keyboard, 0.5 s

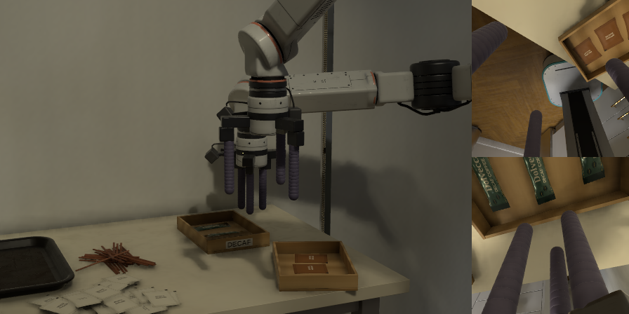R 31 435 1637, -1 100 0, -79 0 61, 38. L 53 304 1277, 0 100 0, 38 0 92, 116. Camera 498, 0 19 98, 100 1 0

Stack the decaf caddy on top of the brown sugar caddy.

R> f36 w1
